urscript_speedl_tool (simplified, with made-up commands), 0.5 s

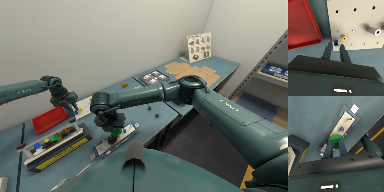R -137 444 222, 0 100 8, 100 0 -7, 18. L -444 485 374, 0 100 0, 93 0 36, 26. Base. Camera 543, 0 70 72, 100 0 0

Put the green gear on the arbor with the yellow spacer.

right: speedl(in_tool([0.001, 0.000, 0.019, 0.00, 0.01, 0.24]), a=5)
right: rq_move(255)
left: speedl(in_tool([0.000, 0.000, 0.000, 0.00, 0.00, 0.00]), a=5)
left: rq_move(195)
set_base([0.000, 0.000, 0.000])
